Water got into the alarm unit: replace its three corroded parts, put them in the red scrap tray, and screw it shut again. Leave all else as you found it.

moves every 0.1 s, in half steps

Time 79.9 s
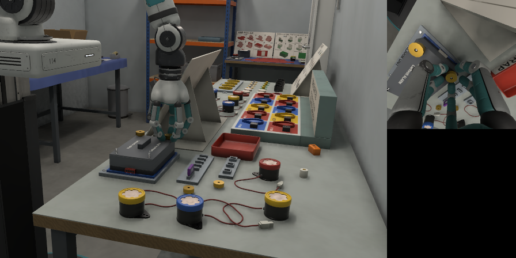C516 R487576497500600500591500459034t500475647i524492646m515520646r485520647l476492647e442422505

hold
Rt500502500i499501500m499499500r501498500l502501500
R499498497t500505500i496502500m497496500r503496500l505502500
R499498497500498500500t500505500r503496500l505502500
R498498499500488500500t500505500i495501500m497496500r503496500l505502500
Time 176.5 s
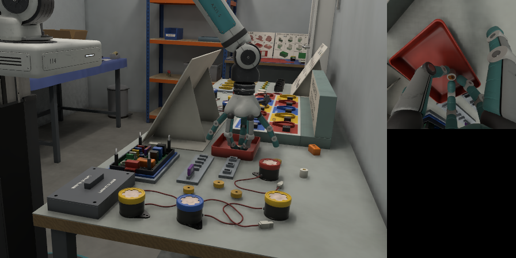C516 R537586511500600499474500404024t500480646i598468640m512516647r488516646l402468640e467449513

Ri510497493l490497493
Ri511496492m501501500l491497493
Ri508497493l493497495
R498498499i505498496l495498496
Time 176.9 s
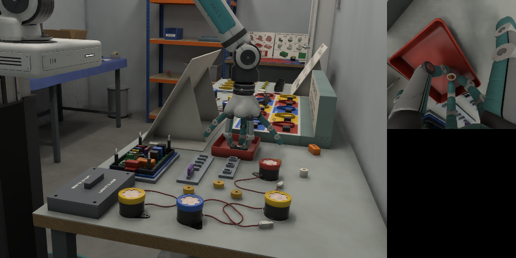C516 R537586511500600499474500404026t500479646i610464631m513517647r487517646l391464632e467449513

R498496499i503499497l496498496
R498488499
R498478499i501500499l498499498
R498468499
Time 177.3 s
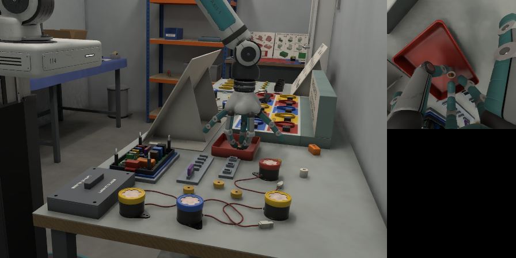C516 R537583511500600499474500404026t500479646i612464629m513517647r487517646l388463629e466448513

R493458495500498500500t500498500m501502500r499502500
R476444474500482500500t500495500m503505500r497505500
R455434449500462500500t500492500m505507500r495507500
R433444425500444500500t500490500m506509500r494509500
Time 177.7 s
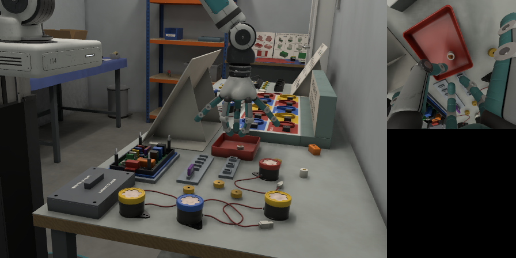C516 R531572504501600499492500400039t500472646i613464629m516522647r484522646l387463629e460439510

R418462410499432502500t500490500m506509500r494509500
R410476409499422502500t500493500
R406480414499418502500
R401482425499416502500
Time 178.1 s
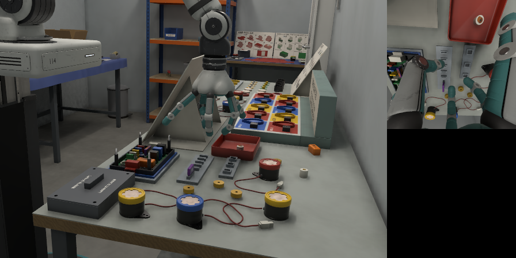C516 R512567486501600500548499412056t500464647i613464629m521529647r479529646l387463629e448428502

R395482433499414502500
R386482444499416502500
R380484449499420502500
R384494457499430502500
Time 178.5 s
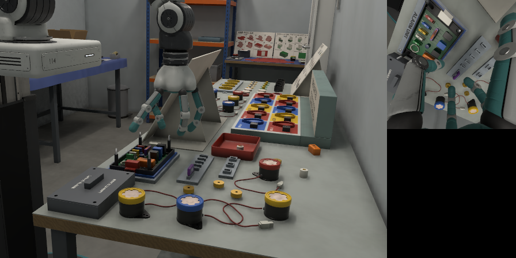C516 R488564474501600500589499455057t500464647i613464629m521530647r479530646l387463629e435418497

R397508463499442502500
R428520475499460502500
R459528486499478502500
R482522495499490502500
